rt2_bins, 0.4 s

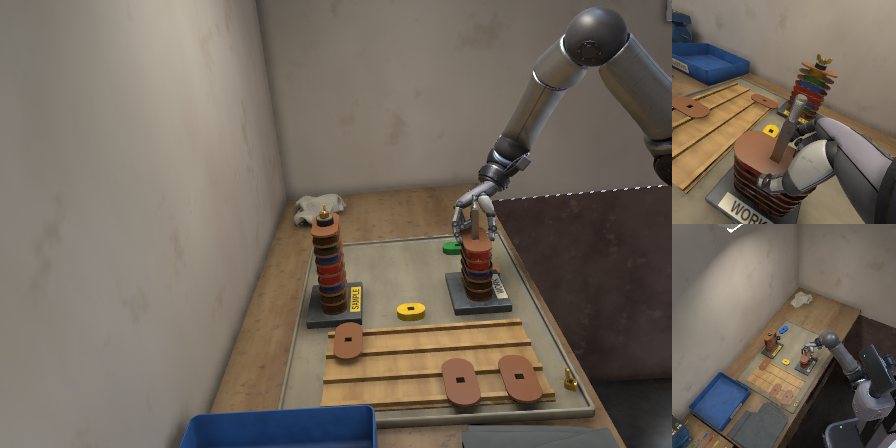R 288 -459 141, 36 37 -85, 72 -69 0, 32, tips 13 9 105, 12 69 105, 5 37 55, -8 35 49. Base. Camera 1143 164 622, -59 -72 -38, -74 66 -11

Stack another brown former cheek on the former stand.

0 127 128 130 128 128 128 145 127 120 129 127 135 128 128 128 128 128 128 128 128 128 128
